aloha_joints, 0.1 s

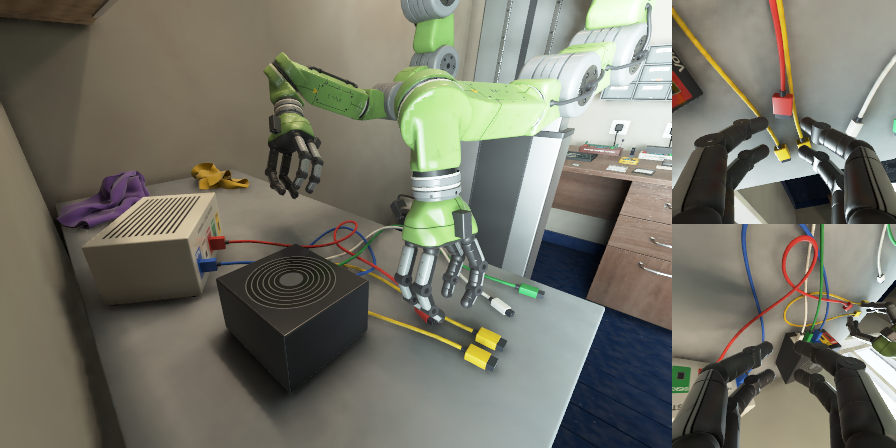R joints 12 -13 62 59 71 -111 -73, 576 -154 145, 35 51 -79, -31 85 42, 22, tips 18 -19 146, 18 19 147, -18 19 146, -18 -19 147. L joints -9 6 56 30 26 -114 30, 569 169 49, 2 21 -98, -96 29 5, 34, tips 19 25 147, 18 -25 146, -18 -25 147, -18 25 147. Torso joints 745. Base. Camera 913 319 325, -62 -66 -41, -72 69 -2
[-0.165, 0.103, 0.985, 0.527, 0.453, -1.998, 0.515, 0.27, 0.019, 0.025, 0.147, 0.018, -0.025, 0.146, -0.018, -0.025, 0.147, -0.018, 0.025, 0.147, 0.206, -0.225, 1.077, 1.029, 1.235, -1.930, -1.276, 0.18, 0.018, -0.019, 0.146, 0.018, 0.019, 0.147, -0.018, 0.019, 0.146, -0.018, -0.019, 0.147, 0.745, 0.000, 0.000, 0.000]

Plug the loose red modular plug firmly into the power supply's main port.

[-0.202, 0.166, 0.909, 0.479, 0.385, -1.966, 0.568, 0.28, 0.019, 0.026, 0.147, 0.018, -0.025, 0.146, -0.018, -0.025, 0.146, -0.018, 0.025, 0.147, 0.205, -0.228, 1.078, 1.032, 1.235, -1.930, -1.277, 0.18, 0.018, -0.019, 0.146, 0.018, 0.019, 0.146, -0.018, 0.019, 0.146, -0.018, -0.019, 0.146, 0.745, 0.000, 0.000, 0.000]
